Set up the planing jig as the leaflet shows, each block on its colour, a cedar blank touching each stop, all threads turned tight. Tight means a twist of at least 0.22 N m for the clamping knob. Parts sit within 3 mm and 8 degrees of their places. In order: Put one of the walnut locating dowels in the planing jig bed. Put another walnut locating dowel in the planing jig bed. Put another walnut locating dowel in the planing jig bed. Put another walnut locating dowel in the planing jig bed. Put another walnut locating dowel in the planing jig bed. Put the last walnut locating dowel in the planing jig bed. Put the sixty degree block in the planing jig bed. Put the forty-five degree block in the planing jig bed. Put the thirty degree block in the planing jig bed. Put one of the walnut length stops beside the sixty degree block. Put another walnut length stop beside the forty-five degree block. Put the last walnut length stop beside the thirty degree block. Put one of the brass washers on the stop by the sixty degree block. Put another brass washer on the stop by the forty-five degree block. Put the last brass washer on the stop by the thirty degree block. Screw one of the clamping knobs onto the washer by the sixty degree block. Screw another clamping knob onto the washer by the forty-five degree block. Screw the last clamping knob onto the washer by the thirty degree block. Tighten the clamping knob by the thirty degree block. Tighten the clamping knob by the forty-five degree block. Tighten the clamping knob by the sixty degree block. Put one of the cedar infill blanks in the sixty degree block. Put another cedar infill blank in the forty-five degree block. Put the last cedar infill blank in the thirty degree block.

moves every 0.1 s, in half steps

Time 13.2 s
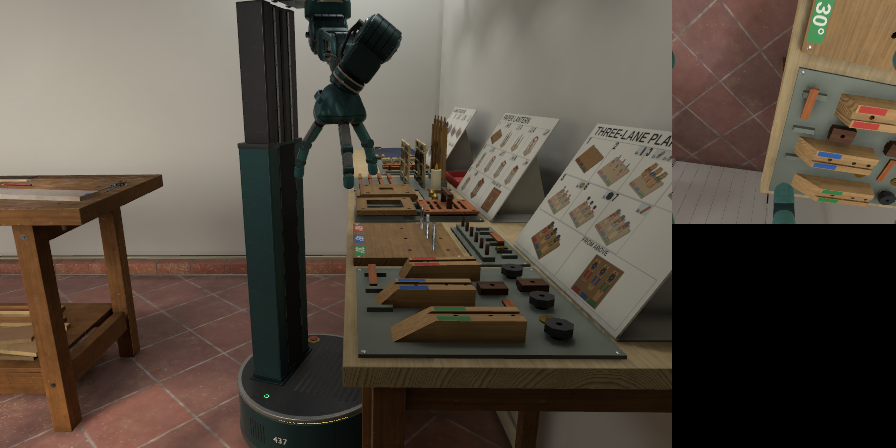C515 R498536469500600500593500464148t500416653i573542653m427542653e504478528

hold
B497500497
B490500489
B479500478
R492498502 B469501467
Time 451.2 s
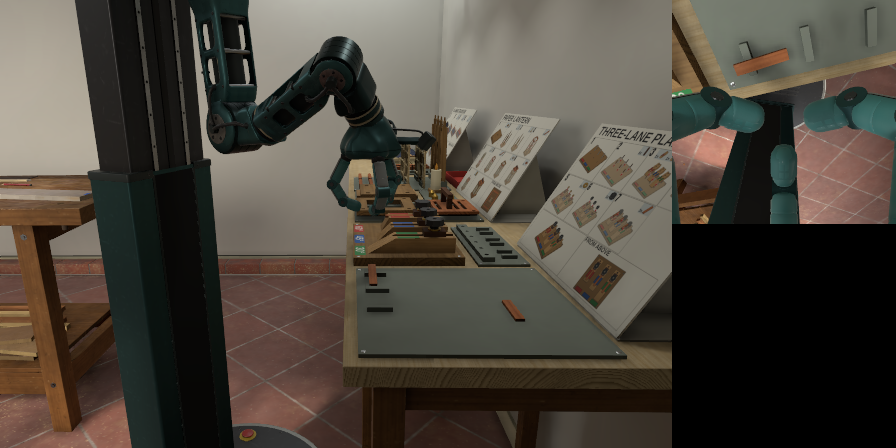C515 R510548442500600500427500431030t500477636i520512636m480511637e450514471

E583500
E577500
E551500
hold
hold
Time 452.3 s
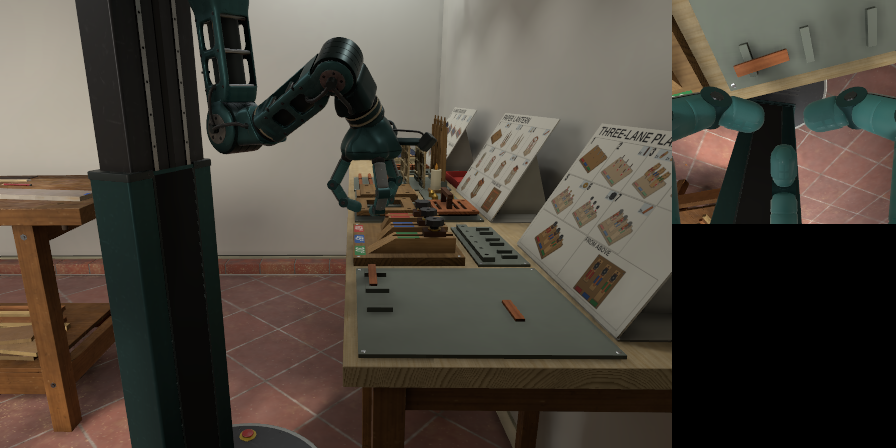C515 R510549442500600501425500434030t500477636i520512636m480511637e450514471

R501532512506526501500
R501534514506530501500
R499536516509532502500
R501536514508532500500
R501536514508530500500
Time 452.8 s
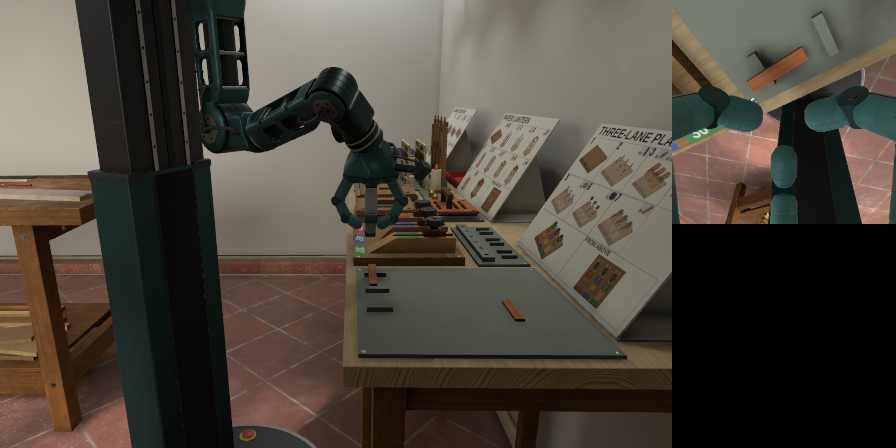C515 R510559446499600509410503457032t500476636i521512637m479512637e445514476

R501536514508530500500
R501536512508532500500
R501536512506532501500
R499534515506528501500
R499528513506524501500
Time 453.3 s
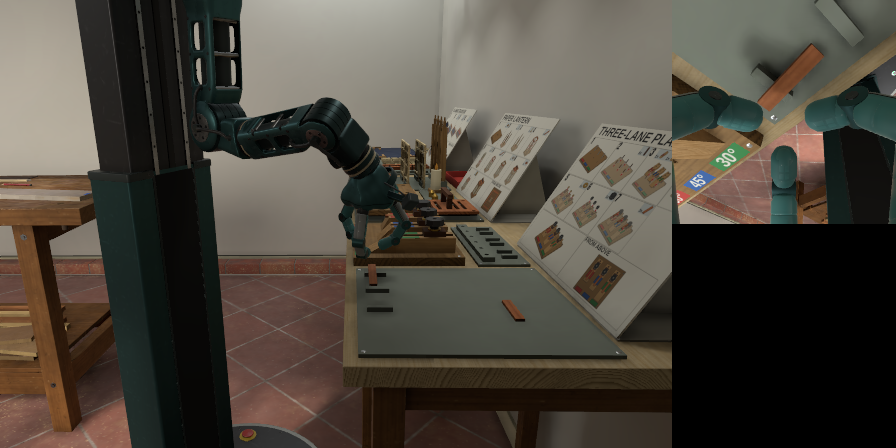C515 R510569450502599516401504485032t500476636i521512637m479512637e440514479

R499516506504516501500
R500506502
hold
hold
R502512500498490502500
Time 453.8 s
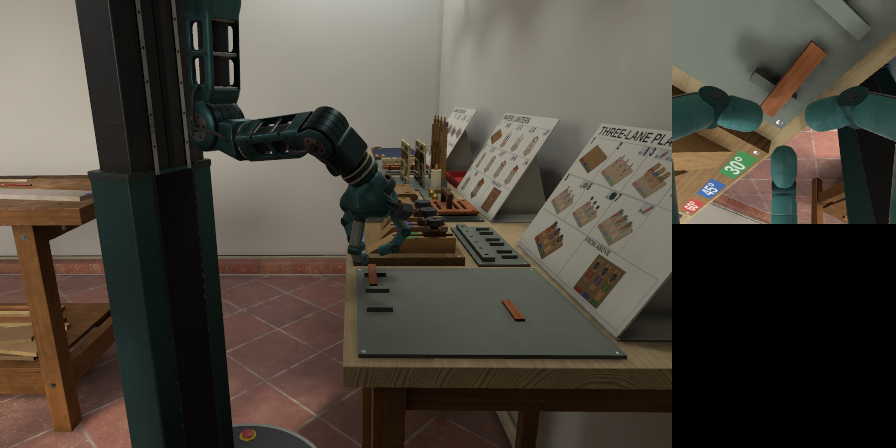C515 R510571451502598518400504493032t500476636i521512637m479512637e439514480

R504526499499482504500
R502532502
R501532506500496500500
R499526506
R498518502
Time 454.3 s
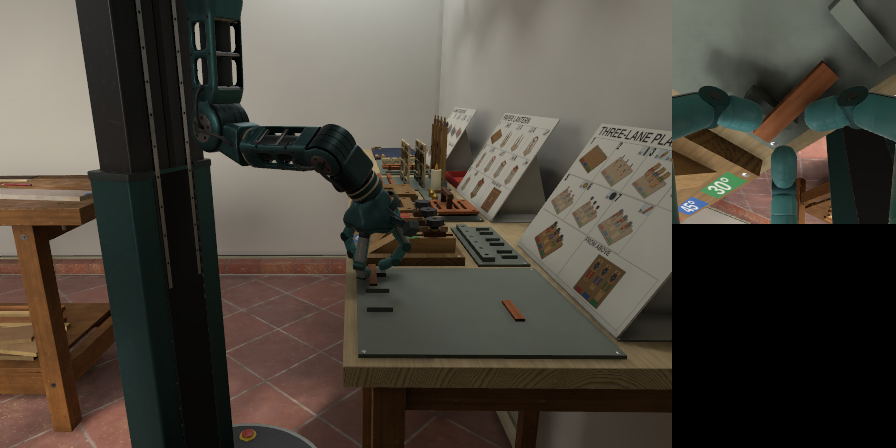C515 R510579452499598517401502484031t500476636i520512636m479512637e441514478

R498512502
hold
Ri502501504
hold
Rt500503500i501501504m503498500
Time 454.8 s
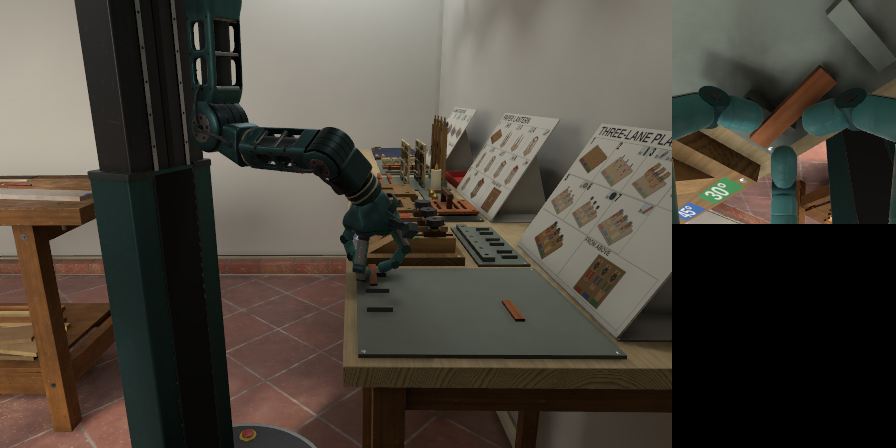C515 R510579452499599517401502484030t500476636i519511634m479512637e441514478

Rt500505500i496498503m505497500
Ri493496503
Rt500504501m505497500
Rt500503501i498499503m505497500
Rt500503501i499499503
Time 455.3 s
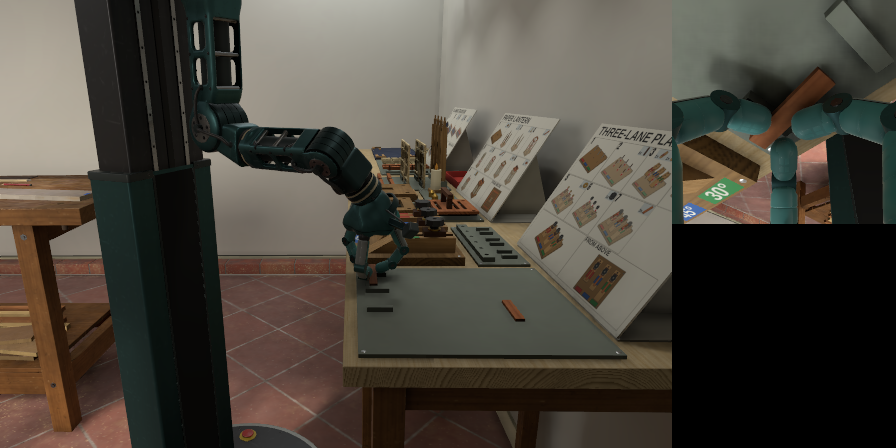C515 R510579451500599517401502484016t500482637i513507634m486508637e441514478

Rt500500499i501501502m501499499
Rt500501497i499499500m503498497
Rt500503496i496498498m505497495
hold
Rt500505498m506497496
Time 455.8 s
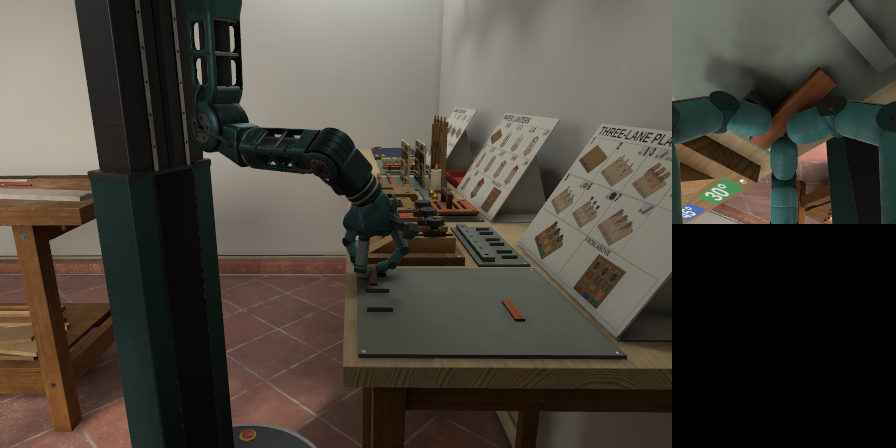C515 R510580452499599517401502484013t500482635i510506632m487507635e441514478

Ri499499501
Ri500500502
hold
hold
Rt500503499i501500501m503498499
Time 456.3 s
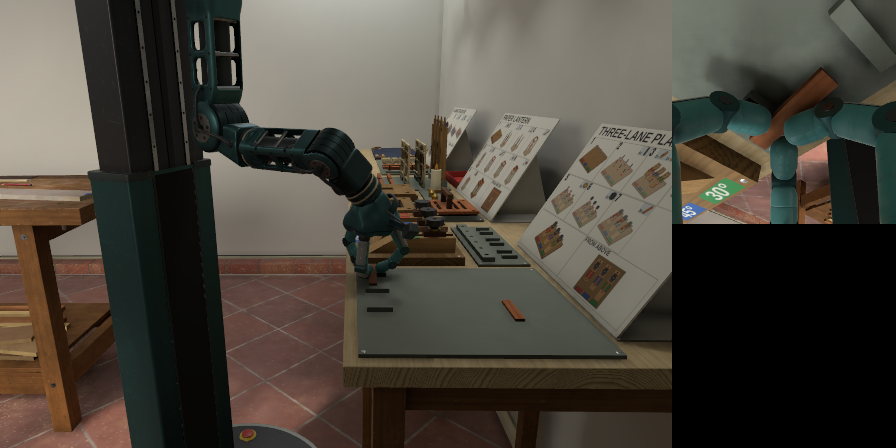C515 R510580452499599517401502484012t500482636i508505632m487507635e441514478

Rt500500499i500500499m501500500
Rt500499500i501501500m499501500
Rt500498500i502501500m498501500
Rt500497501i503502501m497502500
Rt500496501i504502501m497502500
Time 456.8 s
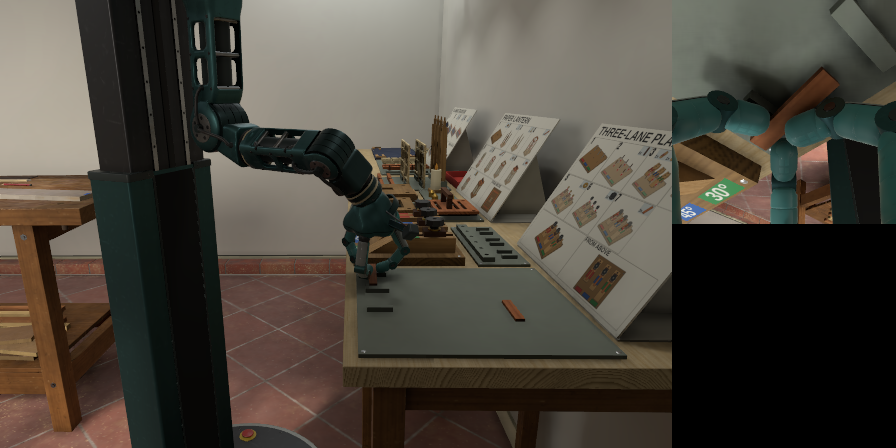C515 R510580452499598517401502484015t500480635i509505630m485508635e441514478

Rt500493501i510506504m494503500
Rt500492502i513507506m495503501
Ri514508507
Rt500496501i513508507m498501501
Rt500498501i512507507
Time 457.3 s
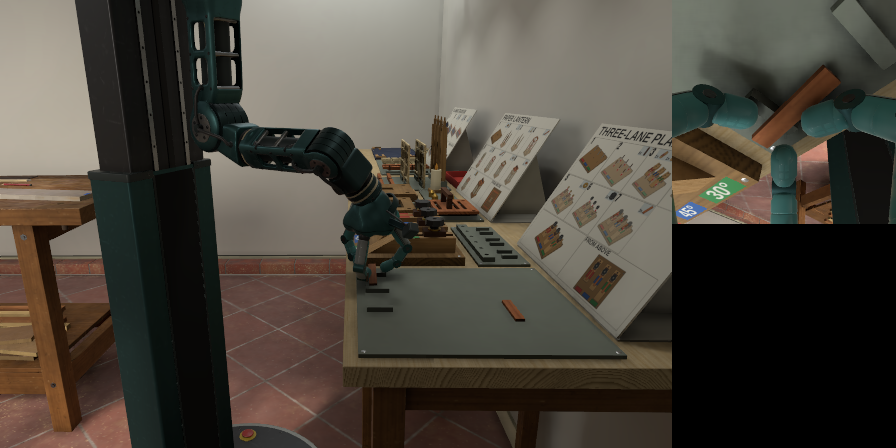C515 R511579452499599517401502484032t500472637i519511633m480511636e441514478

Ri511506507
Rt500503500i510506508
Rt500504499
R498500500i510506508
R498492498t500502500i510506509
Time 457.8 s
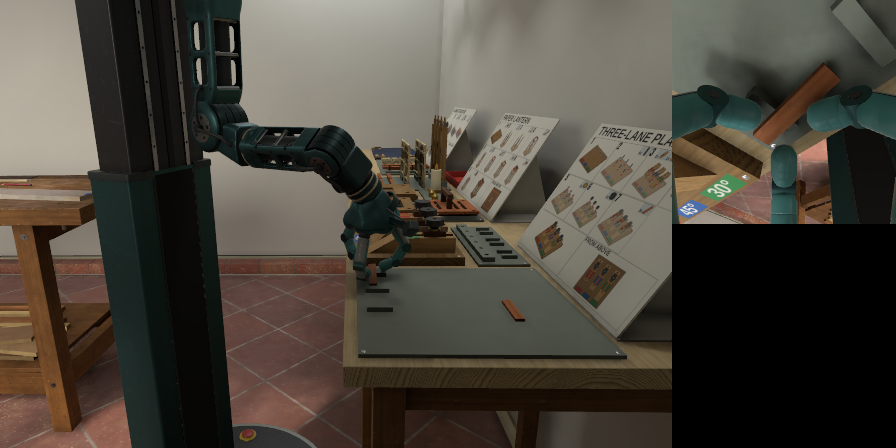C515 R511578452499599517401502484033t500475636i523513636m480512636e441514478

R497484497t500501500
R499478496i500500501
R499474496i493496496
R499474496i491495495
R502480498i494496496
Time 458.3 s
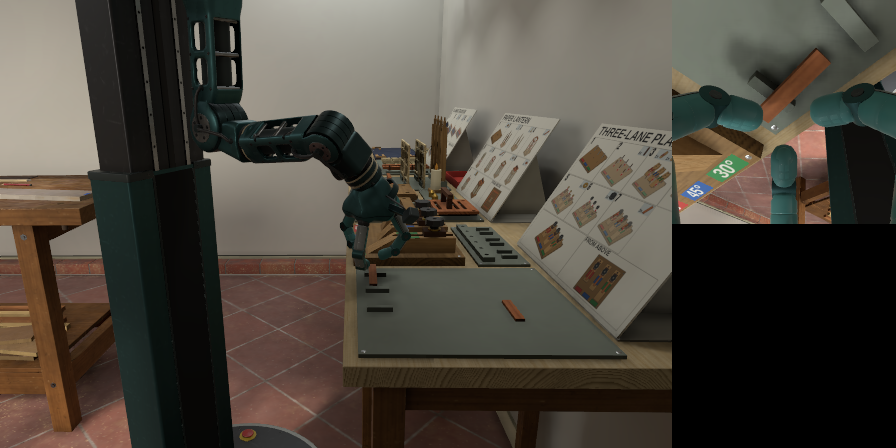C515 R510572451499598517401502484033t500476636i523513638m480512636e441514478

hold
R500498500
hold
R500500500
R500502500500506502500
R502508500500516502500
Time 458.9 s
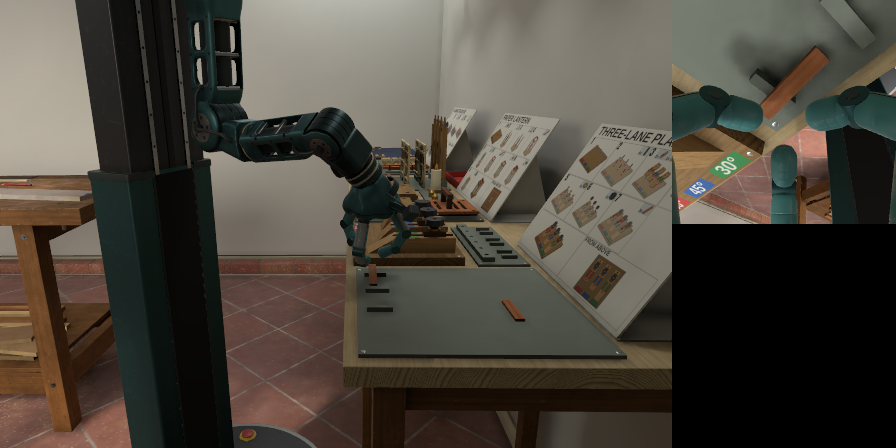C515 R510572451499598518401501486031t500476636i521512637m480512636e441514478

R502512500500524502500
R500512500500528502500
R498518502500522502500
R499526506
R499528506
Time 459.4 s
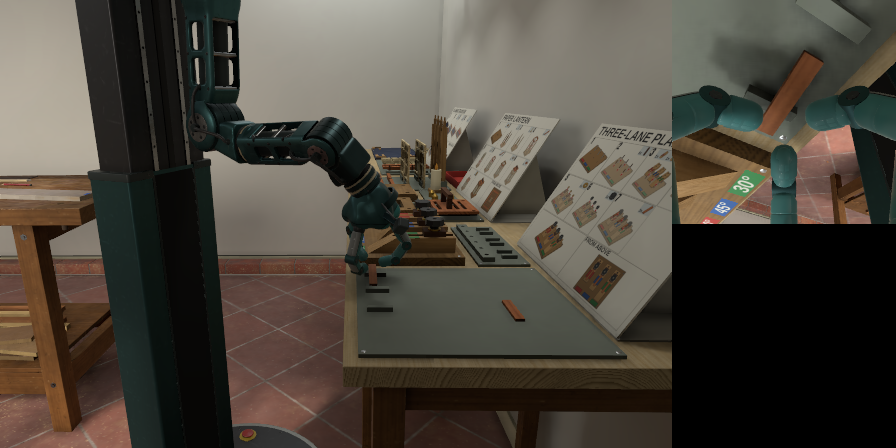C515 R510577452500598518400499505031t500476636i521512637m480512636e439514480

R501522504
R500514502
hold
hold
Rt500501501i497498500m502499500
Rt500506501i495497500m504498500
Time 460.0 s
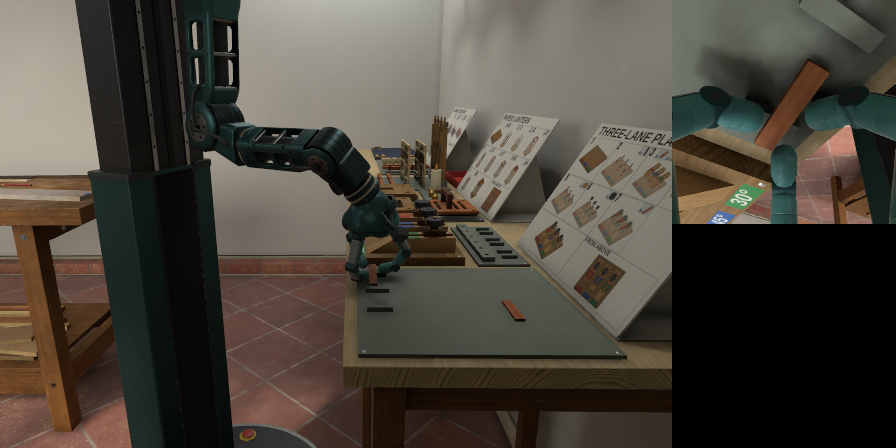C515 R511580452501598518400500504030t500477636i521512637m480511636e439514480

Rt500509501
Rt500503501i495497500m504497500
Rt500497501i495497500m504497500
Rt500499500i498499499m501499499
Rt500502499i497498497m503498497
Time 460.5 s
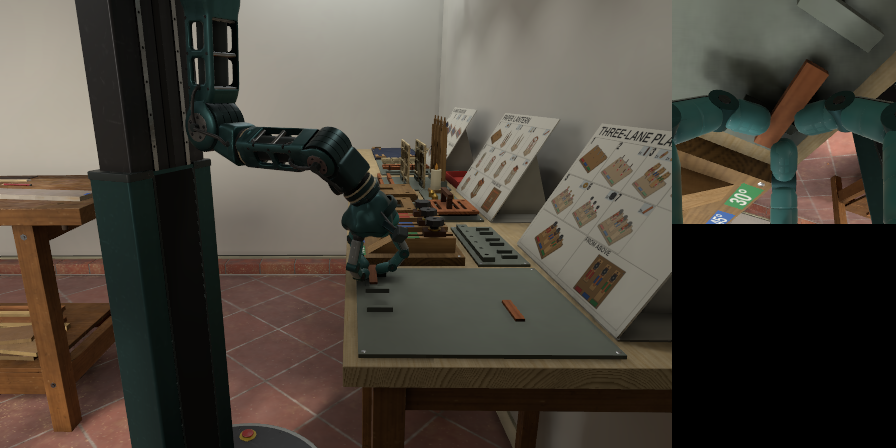C515 R510580452501598518400500504019t500481636i514508637m485509637e438514480

Rt500503499
Rt500504499i497498498m504498498
hold
hold
R500490502500496500500
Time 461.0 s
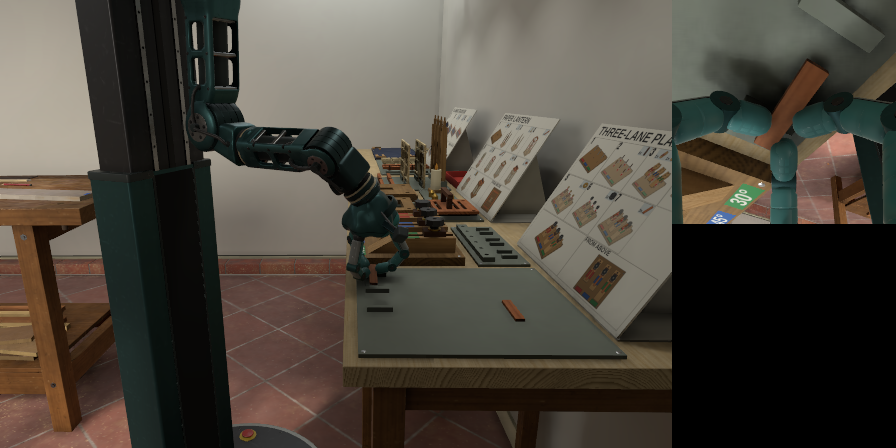C515 R510580452501598518400500504017t500482636i513508635m486508636e438514480

R501478504498490500500
R505472513498478498500t500504498i497498498m503498498
R509470525498468498500i496498498m503498498
R513474532497464497500t500505497m504498498
R512478536497464497500t500506497i496497498m504498498
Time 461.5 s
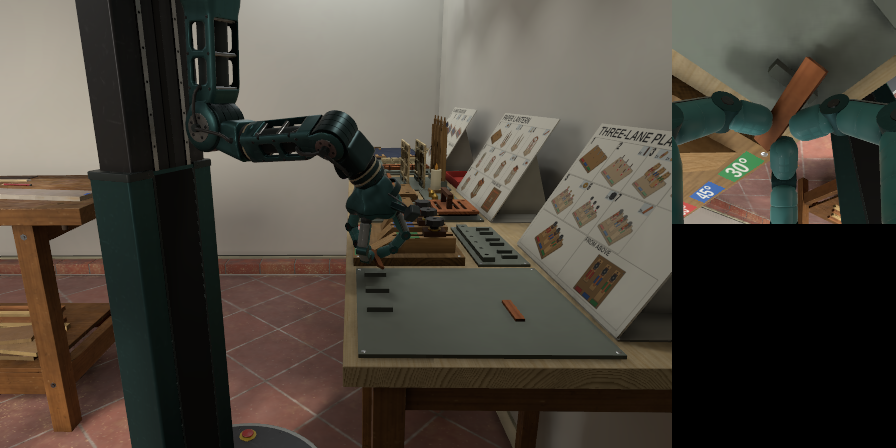C515 R512573457499599515402501482013t500482637i511506634m489506634e439514479

R512482538497464497500
R515486540497464497500
R513488540498464498500
R513490540498464498500
R515490540499462496500
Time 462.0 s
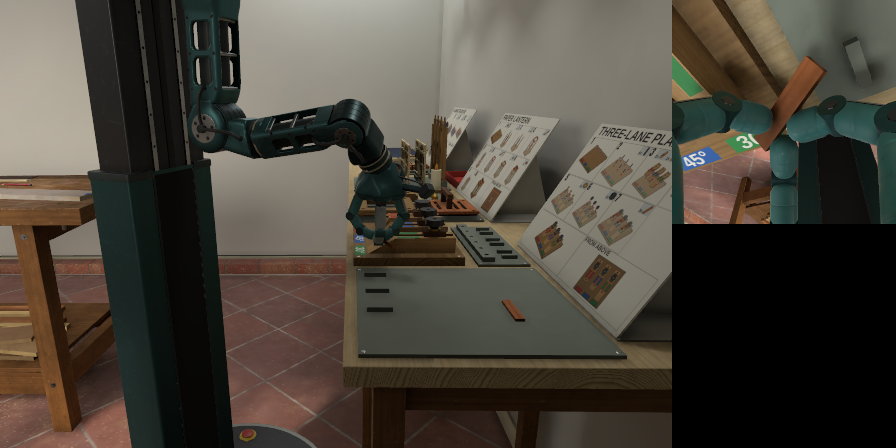C515 R515569468496599511414502449011t500482638i510506634m490506634e441514477

R515492540499462496500
R513492540497464497500
R513492540497464497500
R513494540497464497500
R513496542498464498500
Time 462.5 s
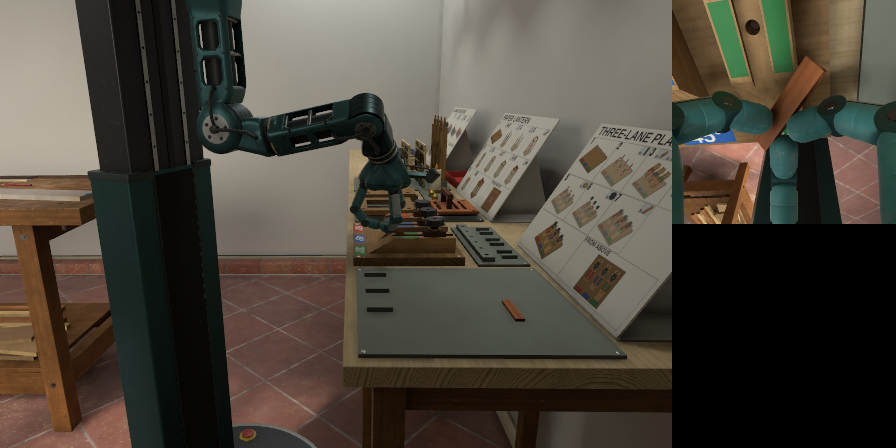C515 R519567479497600506437503422011t500482638i510506634m490506634e445514475

R515494542499464496500
R515496542499464496500
R513498540497464497500
R513498540497464497500
R513500542498464498500
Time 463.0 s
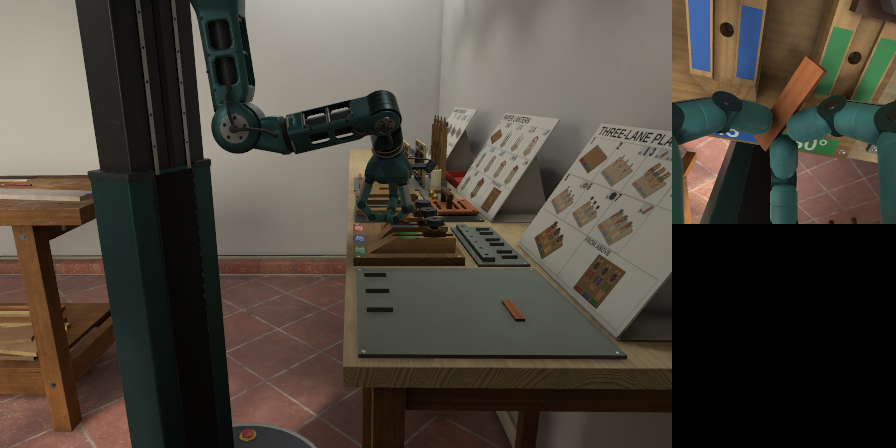C515 R523566491498600502468502405011t500482638i510506634m490506634e452514474

R513502540498464498500
R512506536497464497500
R509512531499468496500
R506508519500482498500
hold
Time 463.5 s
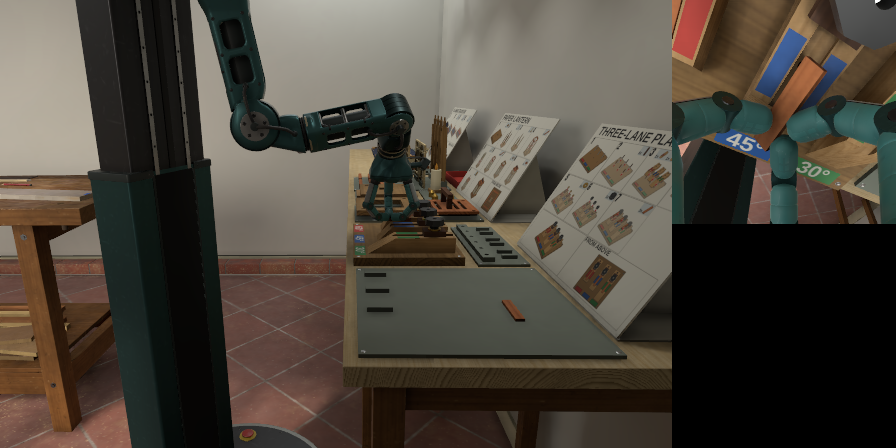C515 R525568500500600500497500400011t500482638i510506634m490506634e459513476

hold
hold
R504502501
R507506503
R509508502500498500500
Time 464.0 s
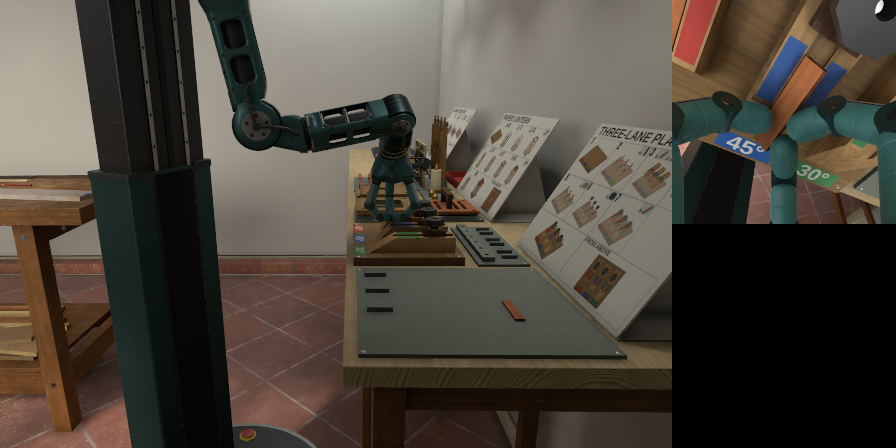C515 R526568500500600500497500400011t500482638i510506634m490506634e460513476

R506510501
R506508499
R506506499
R508504498
R508502500
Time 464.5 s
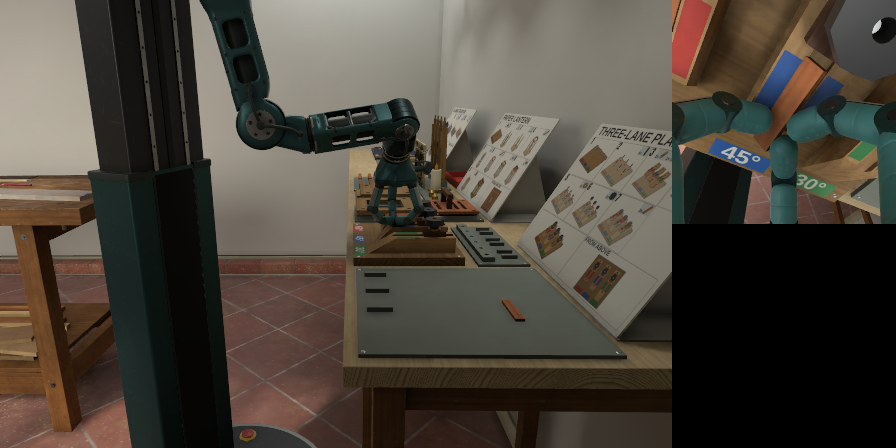C515 R528570500500600500497500400011t500482638i510506634m490506633e462513476

R509502502
R509502502
R508502500
R506502501
hold
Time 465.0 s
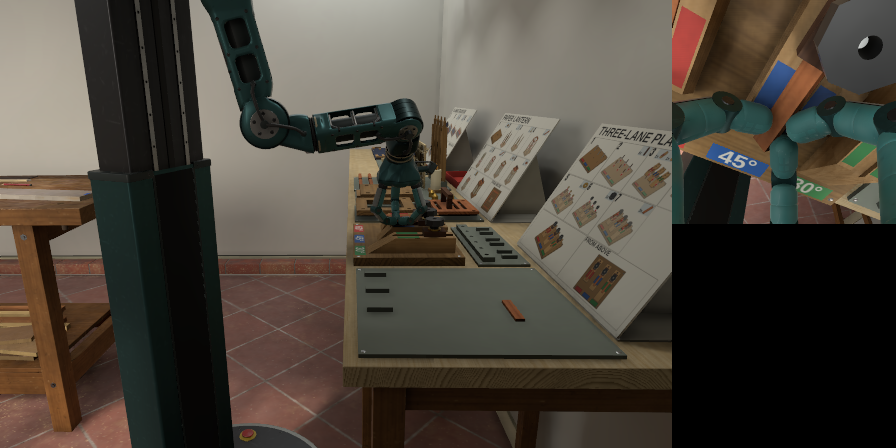C515 R529570500500600500497500400010t500482638i510506633m490506633e463513476

hold
hold
Rt500501497i503502501m497502501
Rt500496499i508505503m492505503
Rt500495499i510506503m490506503
Rt500495500i510506503m491505503
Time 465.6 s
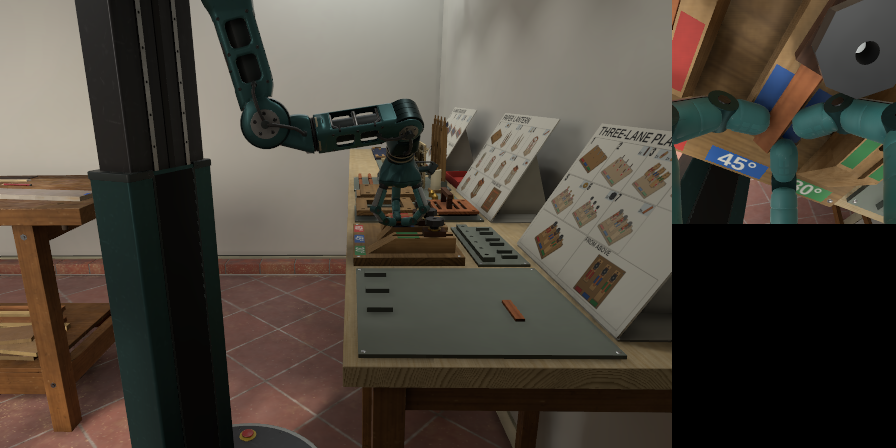C515 R530570500500600500497500400021t500480636i515509635m484509635e464513476

Ri505503501
Rt500499500m498501501
hold
hold
hold
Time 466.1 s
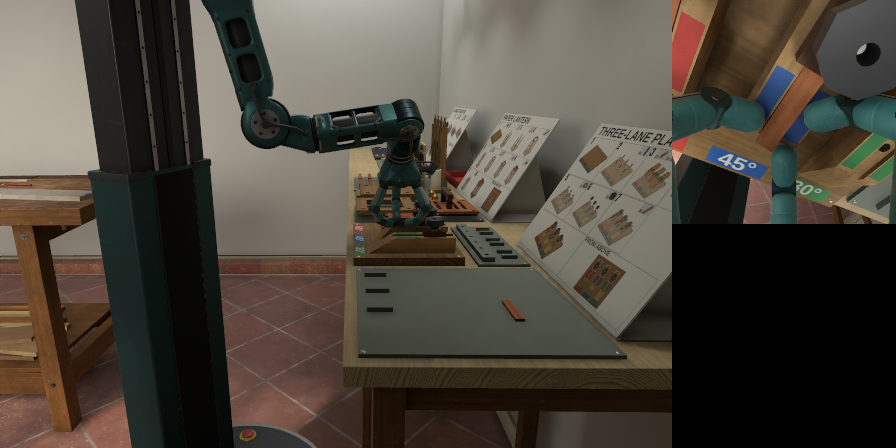C515 R530570500500600500497500400030t500477636i520512636m480512637e464512476

hold
R500500498m501500500
R499498496
R499498494
R499496496
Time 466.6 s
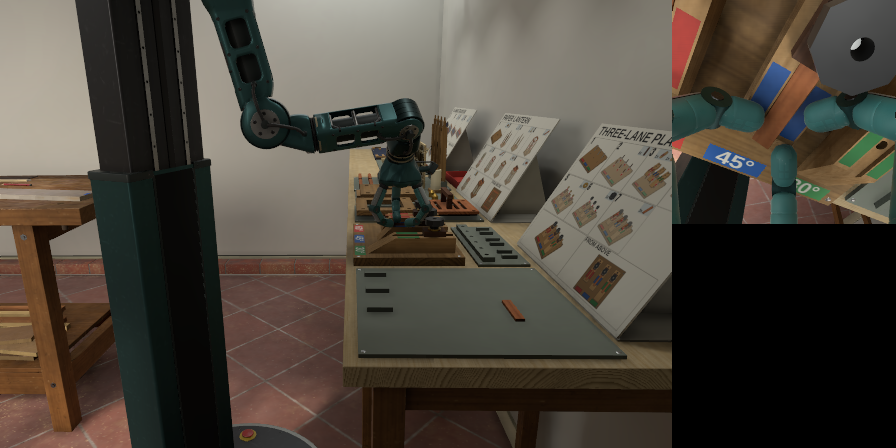C515 R530570499500600500497500400030t500477636i520512636m480511637e463513476

R502492498
R502490500
R500488500
R500492500
R500496500
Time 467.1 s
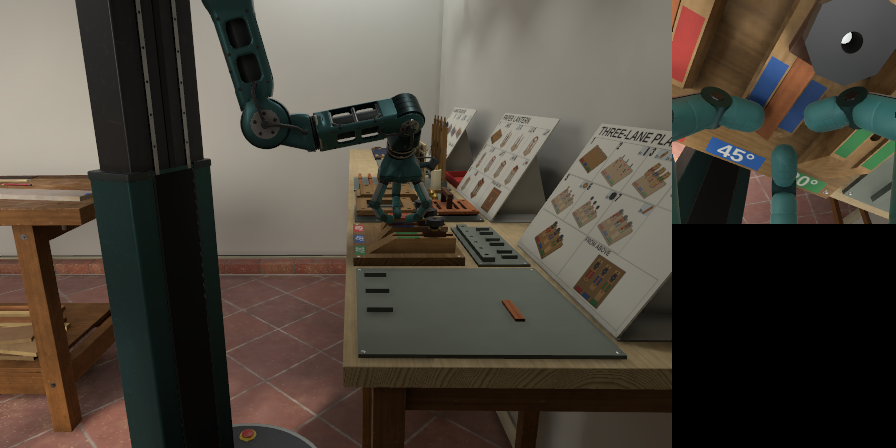C515 R530568499500600500497500400030t500477636i520512636m480511637e463513476

hold
R500500500
hold
R496500501
R492502502
R488504502
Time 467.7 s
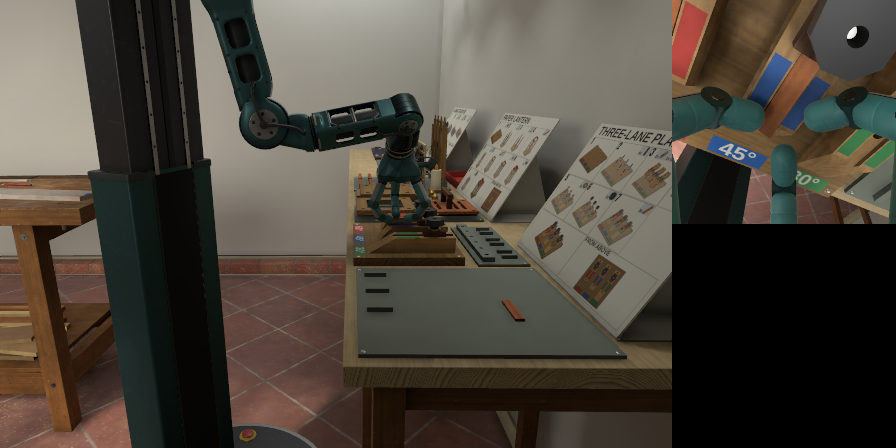C515 R529568499500600500497500400030t500477636i520512636m480511637e463513476

R486504503
R488504502
R494508501
R500512500
R500510500
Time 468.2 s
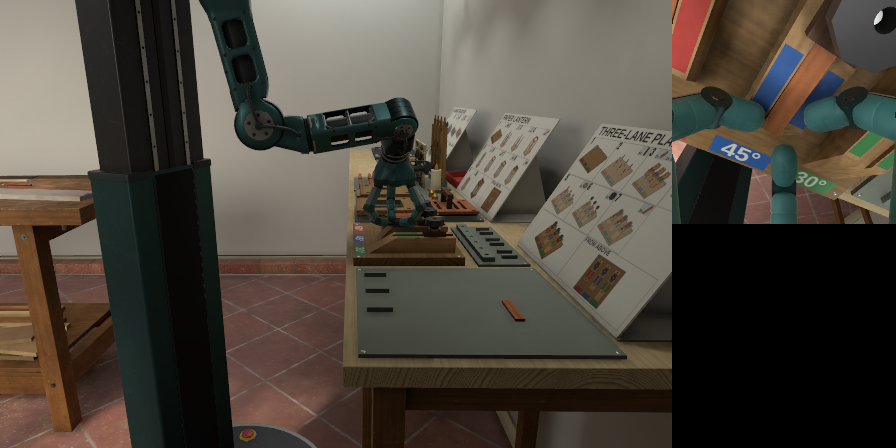C515 R527570499500600500497500400030t500477636i520512636m480511637e461513476

R500506502
R501502504
R501500506
R502500508
R502500508
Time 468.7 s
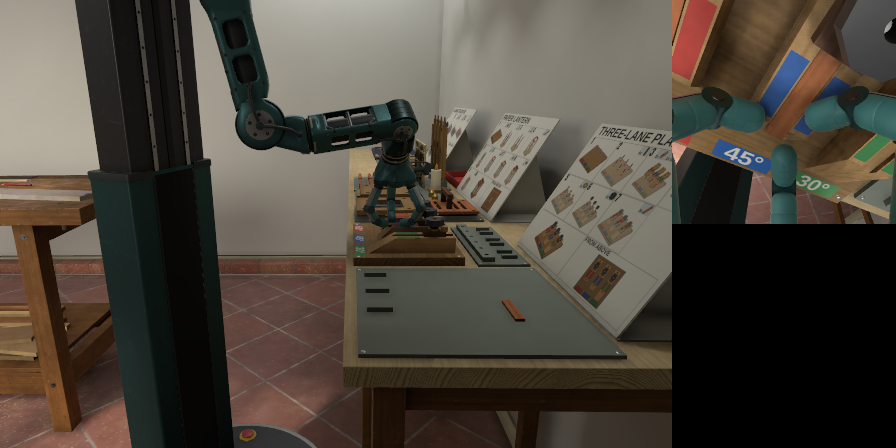C515 R527571500500600500497500400030t500477636i521512636m480511637e461513476

R504500507i499499500
R504498507
R504494507i498499500
R503490505i497498500
R503484503
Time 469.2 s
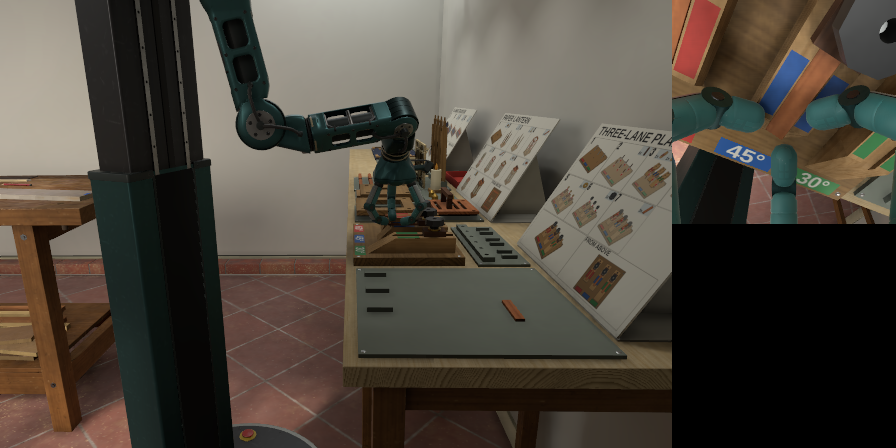C515 R527569501500600500497500400030t500477636i521512637m480511637e461513476

R502486502i496498499
R500494500i498499499
Ri500500499
Ri501501500
hold
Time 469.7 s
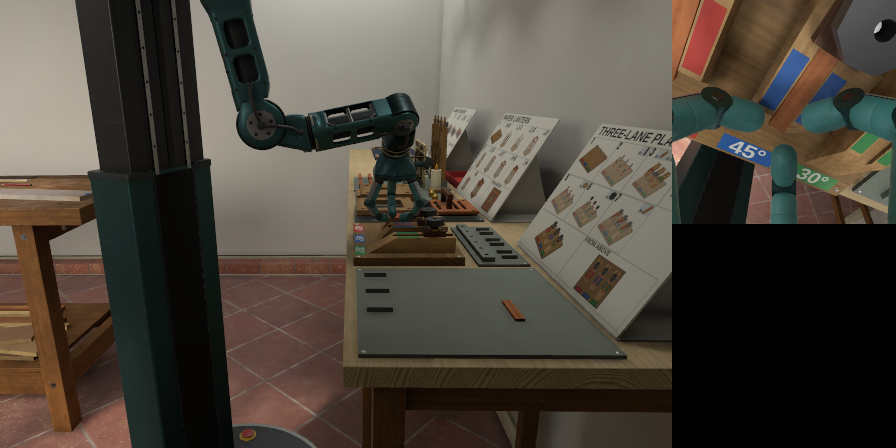C515 R527568501500600500497500400029t500477636i519511636m480511637e461513476

R501490496500506500500t500499500i502501500m499501500
R506472489500514500500
R512462471500522500500
R518466449500530500500
R525474433500536500500
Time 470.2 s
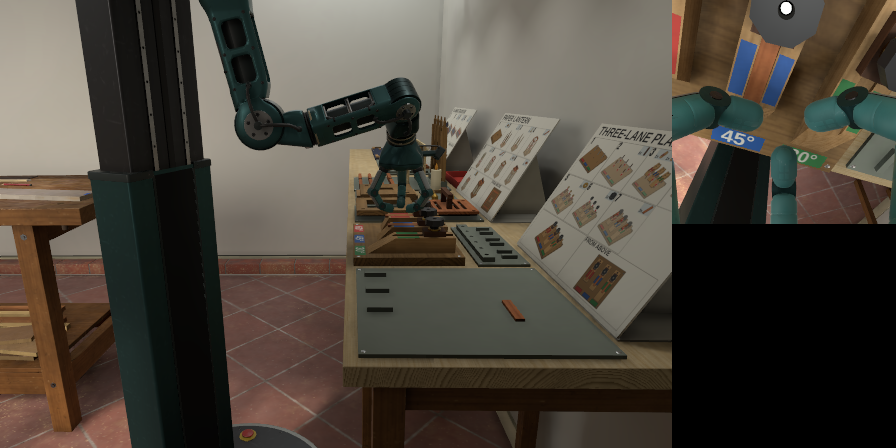C515 R531560493500600500478500403031t500476636i520512636m479512637e461513475

R528484429500538500500
R530492428500538500500
R527496427498536500500
R527500427498536500500
R529502426500536500500
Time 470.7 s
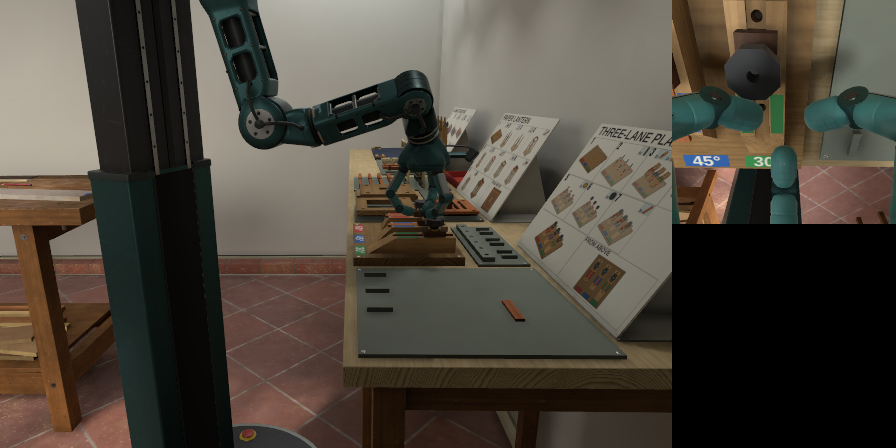C515 R539559473500600501445500417031t500476636i521512636m479512637e465512471

R527504427500538500500
R527504427498538500500
R527506427498536500500
R527508427498536498500
R528510429498536498500
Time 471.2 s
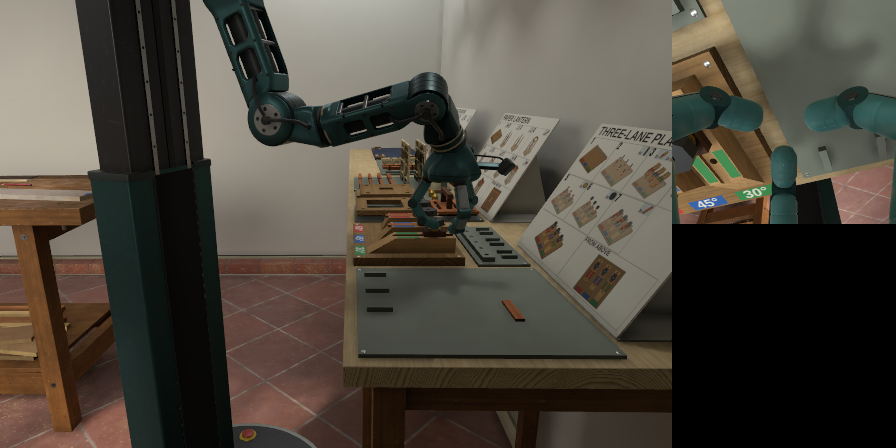C515 R547560452500600500419500441031t500476636i521512636m479512637e471510465

R528512429500536500500
R527514427500538500500
R527514427498538498500
R528516429498536498500
R528518431498536498500
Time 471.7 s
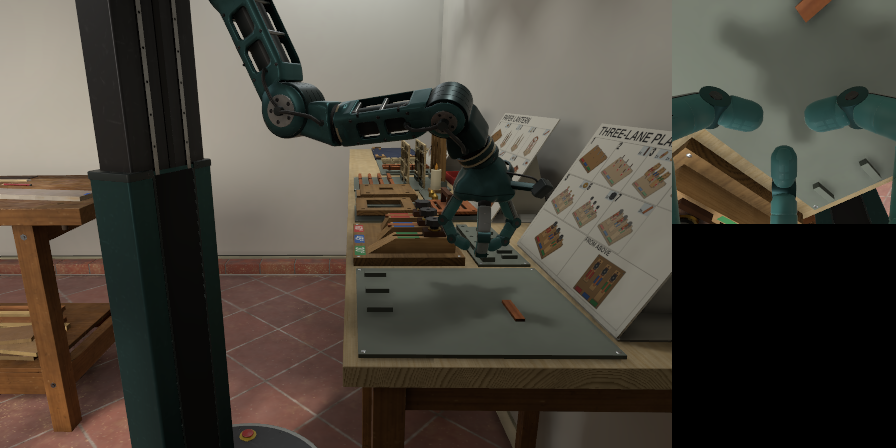C515 R555565432500600500404500473031t500476636i521512636m479512637e478506458

R526520431498536498500
R525526433500536500500
R521528442500532500500
R516528460498526498500
R510522478498518498500
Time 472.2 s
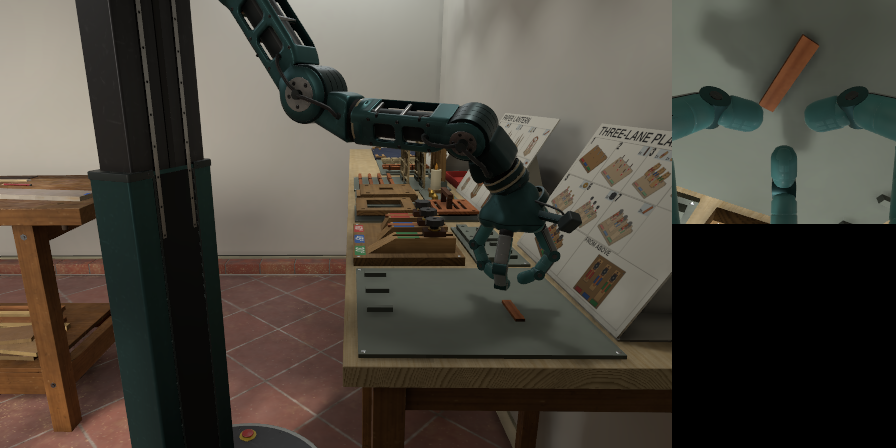C515 R561572417500600500400500503031t500476636i521512636m479512637e487500450

R503510493
R500502500
hold
hold
R500514502
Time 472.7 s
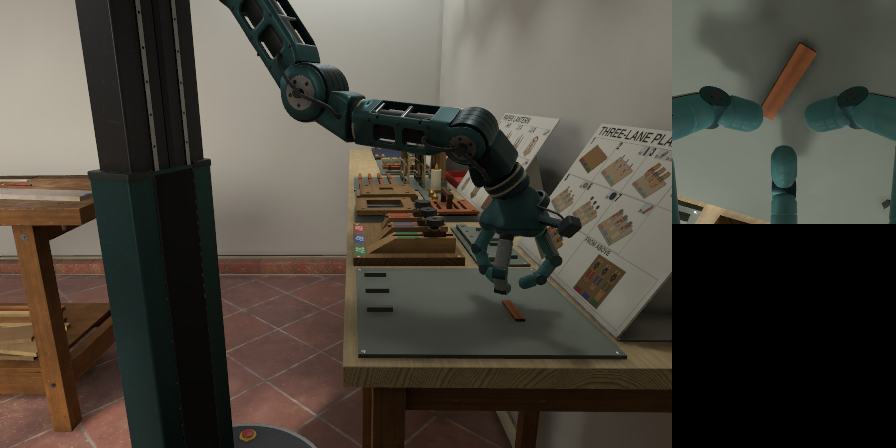C515 R561573417500600500400500504031t500476636i521512636m479512637e488499450

R502530502
R502534502
R500532500
R500526500
R500518500
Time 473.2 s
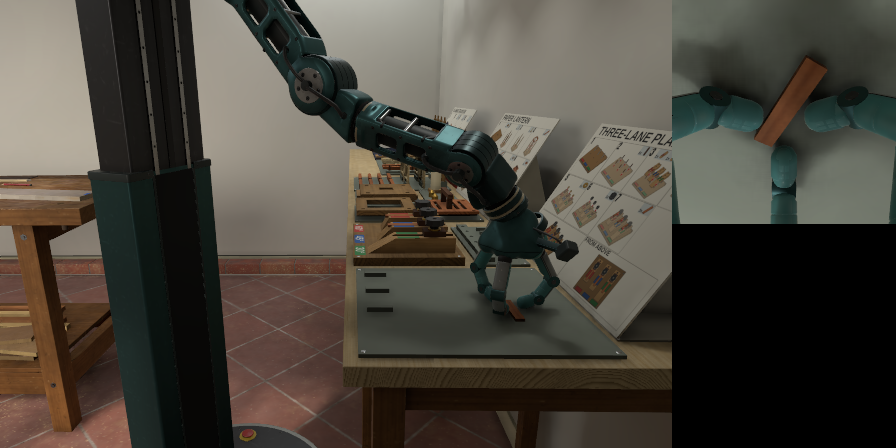C515 R561581417500600500400500504031t500476636i521512636m479512637e491497448

R500508500
hold
hold
Rt500505500i496498500m504498500
hold
Rt500505500
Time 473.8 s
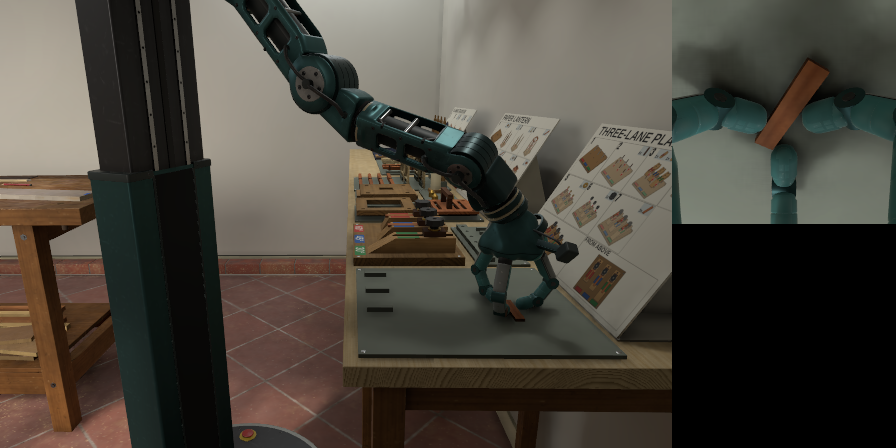C515 R561582417500600500400500504025t500480636i518511636m482511636e492496448

Rt500503500i496498500m504498500
Rt500503501i496498501m504498501
Rt500498501
Rt500499499i499500499m501500499
Rt500502498i497498497m503498497
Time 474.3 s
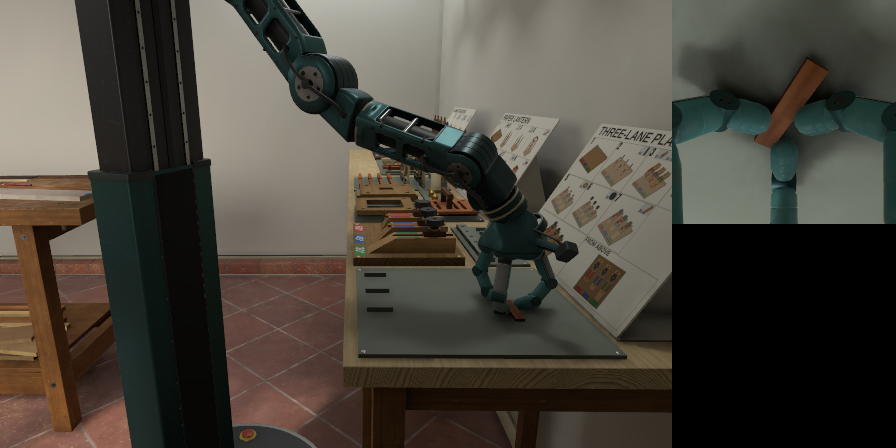C515 R561582417500600500400500504019t500481637i515508637m485508637e491496448

Rt500503498
Rt500504499i497498498m503498498
hold
Rt500503499
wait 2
R500490500500498500500
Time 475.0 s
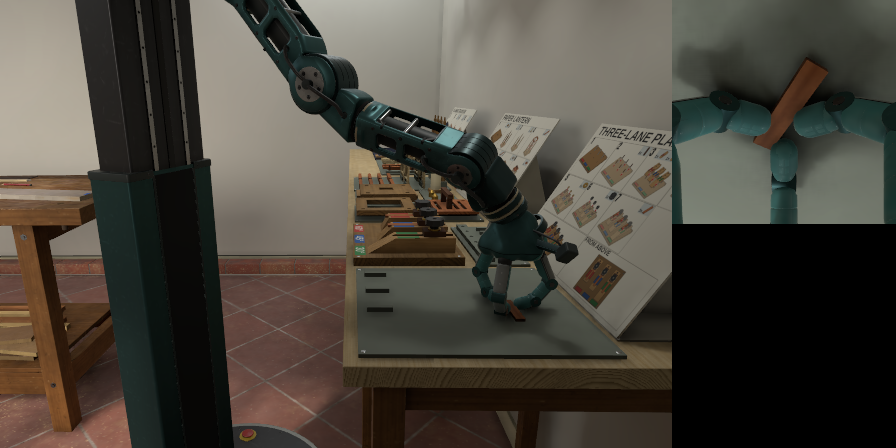C515 R561582417500600500400500504018t500481636i514508635m486508635e491496448

R498478502500494500500
R494462509500484500500
R488454521500474500500
R482452532500468500500t500506497i496498498m504498498
R476456542500466502500i495497498m505497498
